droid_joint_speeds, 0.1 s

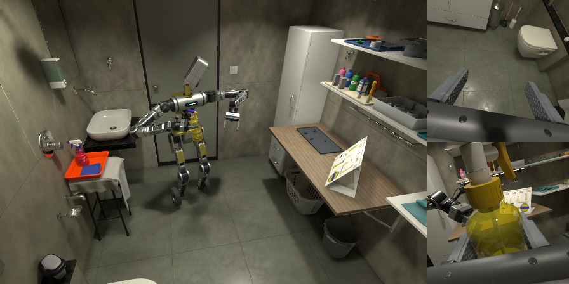R joints 21 63 -22 134 -76 14 -30, 412 -104 1178, 51 85 10, 86 -52 -1, 60. L joints 93 71 -88 128 -106 44 34, 462 160 1096, 60 -51 -61, -57 -81 12, 90. Torso joints 447. Base. Camera 1770 -782 2003, -72 43 -54, 51 86 0

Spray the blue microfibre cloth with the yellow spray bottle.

[0.07, 0.01, -0.08, 0.00, -0.07, -0.03, 0.08, 0.54, -0.01, 0.02, 0.00, -0.01, 0.02, -0.02, -0.03, 0.18, 0.000, -0.253, 0.007, -0.36]
